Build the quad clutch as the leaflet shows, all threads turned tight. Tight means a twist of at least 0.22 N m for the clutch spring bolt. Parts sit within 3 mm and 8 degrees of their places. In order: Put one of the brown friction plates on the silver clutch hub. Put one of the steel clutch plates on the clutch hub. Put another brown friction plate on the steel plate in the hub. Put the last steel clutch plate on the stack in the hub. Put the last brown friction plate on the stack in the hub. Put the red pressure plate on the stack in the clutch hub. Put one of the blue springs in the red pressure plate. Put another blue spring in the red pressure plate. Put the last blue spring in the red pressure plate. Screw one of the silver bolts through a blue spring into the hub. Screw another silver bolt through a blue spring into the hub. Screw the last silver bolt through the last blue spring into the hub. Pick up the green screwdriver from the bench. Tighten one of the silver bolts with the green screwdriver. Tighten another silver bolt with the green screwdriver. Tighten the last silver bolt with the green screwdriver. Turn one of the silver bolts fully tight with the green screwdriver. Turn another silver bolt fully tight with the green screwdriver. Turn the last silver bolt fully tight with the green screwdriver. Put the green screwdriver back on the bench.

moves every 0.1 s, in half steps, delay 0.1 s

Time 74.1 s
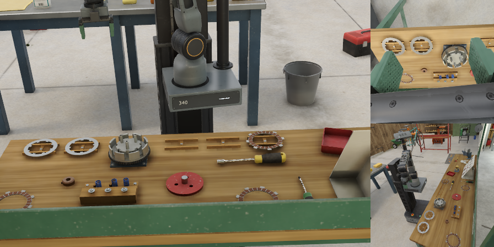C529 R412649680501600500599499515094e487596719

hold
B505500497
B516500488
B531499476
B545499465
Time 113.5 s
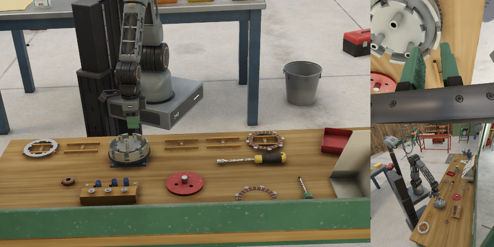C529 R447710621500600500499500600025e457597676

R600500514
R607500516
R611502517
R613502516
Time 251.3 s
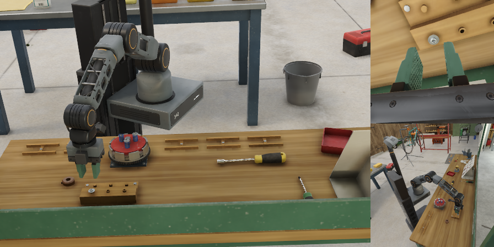C529 R418715549500600500600500494033e440635625

R497528497500492500500
R500512500
hold
hold
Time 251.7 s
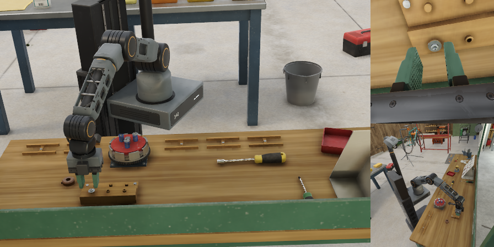C529 R418720549500600500600500500033e440637624

hold
R501512499
R503526497
R504530499
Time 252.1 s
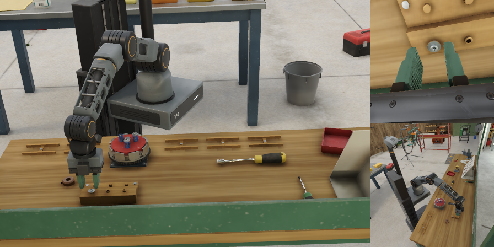C529 R418722549500600500600500500033e440638623

R501522499
R500512500
R500504500
hold
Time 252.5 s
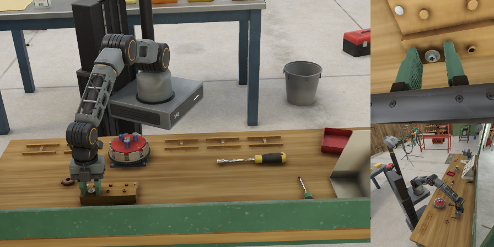C529 R419726548500600500600500500033e440640622

R500500500500500500467
R500500500
hold
hold
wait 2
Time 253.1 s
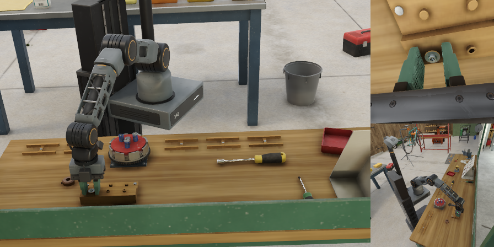C529 R419726548500600500600500500020e440640622

hold
hold
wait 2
R500482500
R501464501
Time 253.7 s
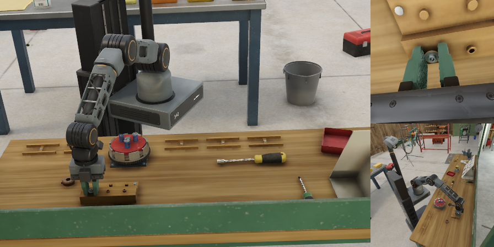C529 R419725548500600500600500500019e440639622

R504442510
R506428524
R512428549
R518442573
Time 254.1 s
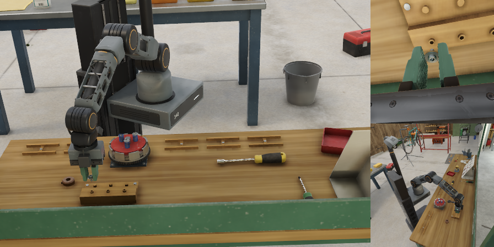C529 R420711554500600500600500500019e442628629

R523466590500500500500
R526486599
R526498602
R527500603
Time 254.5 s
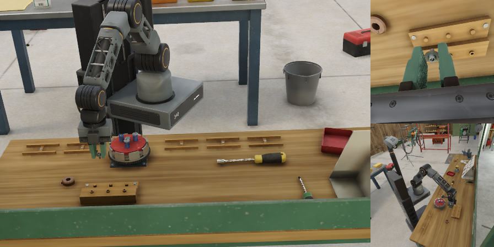C529 R425707571500600499600500500019e445615640

R527500603
R527500600
R527502600
R524500597
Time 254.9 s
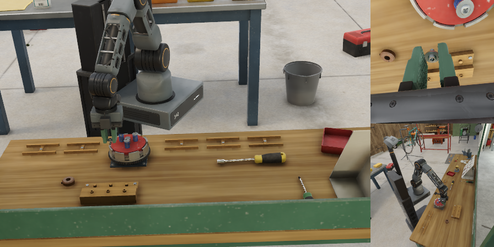C529 R431707596500600499600500500019e450602659

R519500580
R517502563
R511510541
R506516521
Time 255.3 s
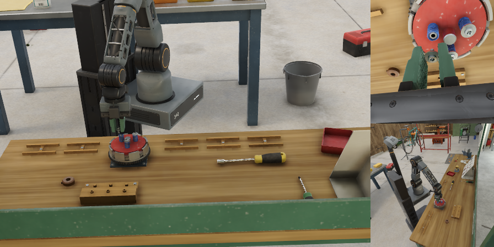C529 R435707610500600500600500500019e453599669

R501512507
hold
R500500500
hold
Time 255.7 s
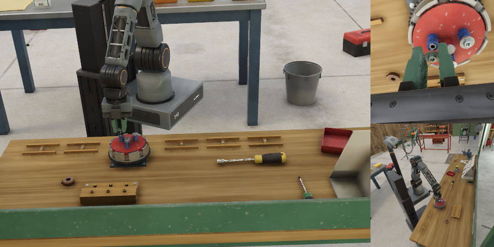C529 R435709611500600500600500500019e453599669

hold
R500500500
R500504500
R500508500
R501510499
R501510499
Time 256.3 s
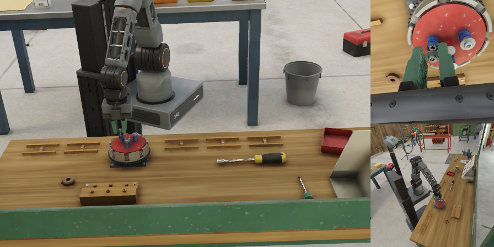C529 R435710611500600500600500500019e452599667

R500510500
R500512500
R500512500
R500510500
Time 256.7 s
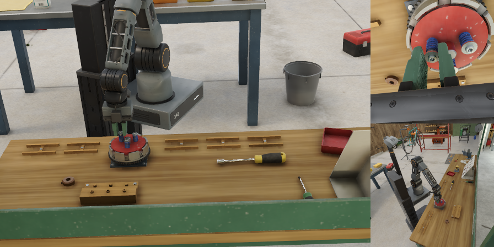C529 R435713611500600500600500500019e452600666

R500508500
R500508500
R500500500
hold
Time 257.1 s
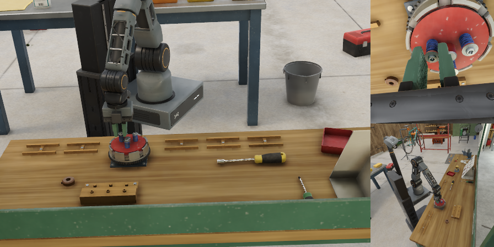C529 R435713611500600500600500500019e452600666

hold
hold
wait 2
R500500500500544500500
R500500500500588500500
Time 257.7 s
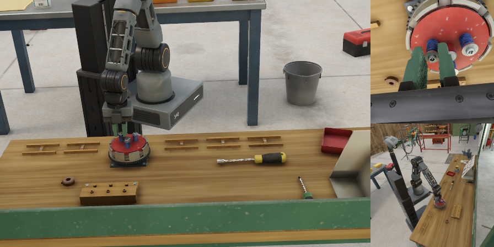C529 R435713611500600500599500488019e452600666

R500500500501606499500
R500500500500606497500
R500500500499608499500
R500500500499608499500
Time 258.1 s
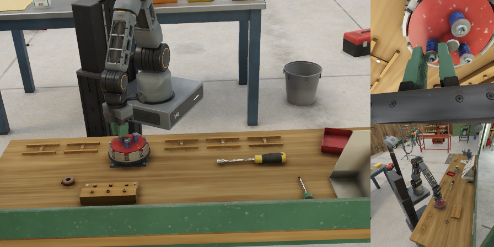C529 R435713611500600500562500421019e452600665

R500500500499608499500
R501500499499606499500
R501500499499606499500
R501500499499606499500
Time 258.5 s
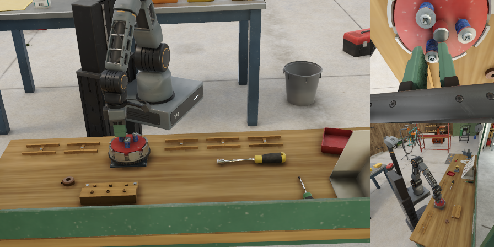C529 R435713611500600500487500401019e452600665

R501500499499608499500
R501500499500608500500
R501500499500608500500
R501500499499608499500
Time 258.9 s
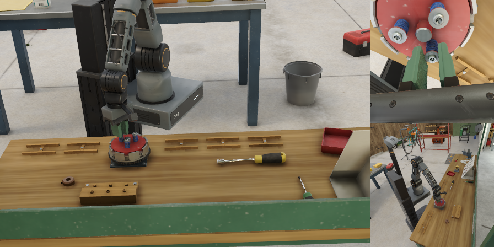C529 R435713611500600500420500440019e452600666

R501500499499608499500
R500500497500600500510
R500500497501564499507
hold
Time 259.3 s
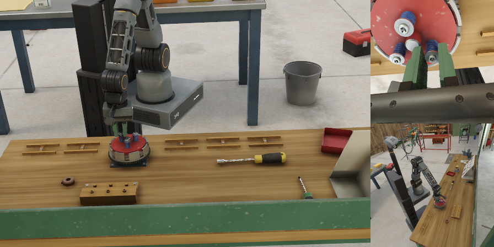C529 R435713611500600500400500502019e452600665

R500500497499504499500
hold
hold
R500500500500492500500
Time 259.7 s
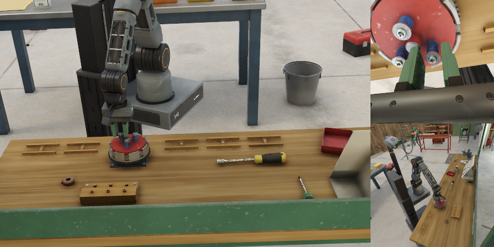C529 R435713611501600500400501504026e452600665

R500500500500454500500
R501500501501412501500
R500500500500392503500
R500500500500390500500
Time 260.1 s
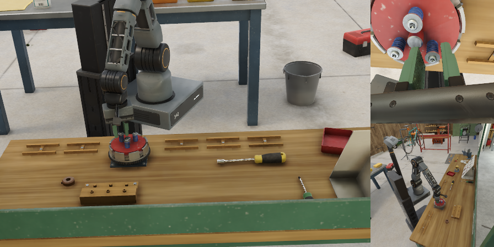C529 R435713611500600500412500453026e452600665

R500500500500390500500
R500500500500388500500
R500500500500390500500
R500500500500388500500
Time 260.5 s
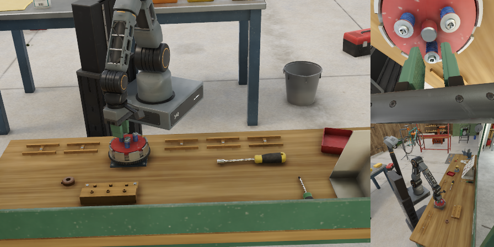C529 R435713611501600500474500403026e451600665

R500500500500388500500
R500500500500388503500
R500500500500388503500
R500500500500388500500
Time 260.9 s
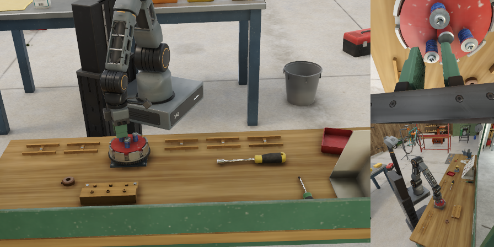C529 R435713611500600500554500416026e452600665

R500500500500388500500
R500500500500390500500
R500500500501390501500
R500500500501388501500
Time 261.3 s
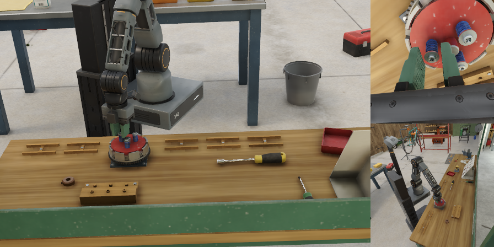C529 R435713611500600500598500482026e452600665

R500500500500388500500
R500498500500390500500
R500498500500390500500
R500500500499390501500
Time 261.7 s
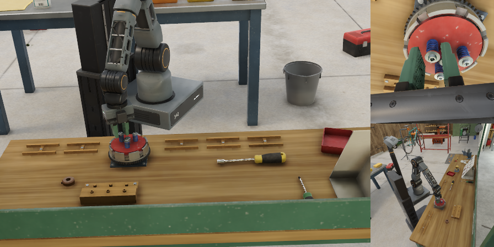C529 R435713611500600500580500560026e452600665

R500500500499390501500
R500500500501388501500
R500500500501388501500
R500500500500390500500
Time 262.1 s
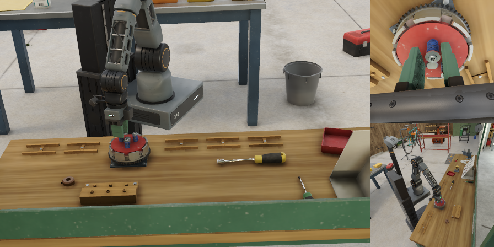C529 R435713611500600500511500599026e452600665

R500500500500388500500
R500500500499390501500
R500500500499390501500
R501500501500396500500
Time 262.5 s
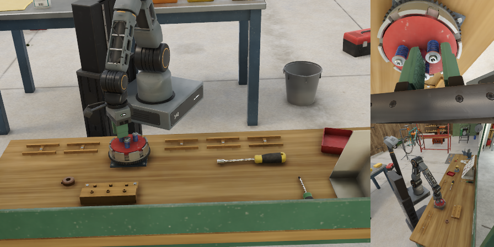C529 R435713611500600499443500582026e452600665

R500500500501434501500
R500500500500476500500
hold
R500500500500500500474
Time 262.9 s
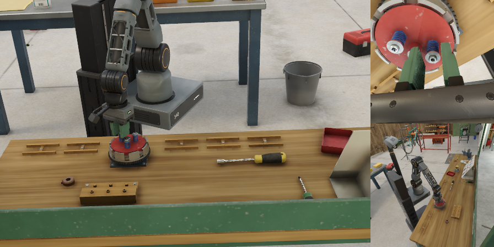C529 R435713611500600500415501553026e452600666

hold
R500500500
hold
hold
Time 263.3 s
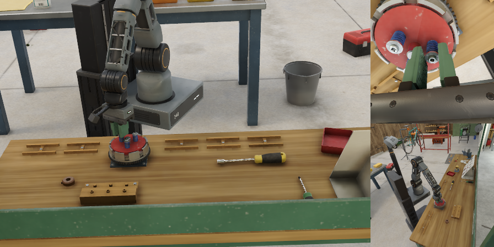C529 R435713611500600500415500553019e452600665

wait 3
R500500500500546500500
R500500500500592500500
R500500500499612499500
R500500500499612499500
